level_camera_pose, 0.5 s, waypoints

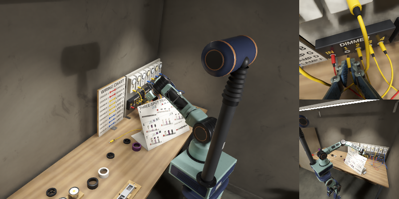R 21 921 1601, -55 78 29, 48 1 88, 10. Base. Camera 1036, 5 48 88, 99 -10 0
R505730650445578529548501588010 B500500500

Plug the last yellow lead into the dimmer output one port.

R503732651445578529548501588000
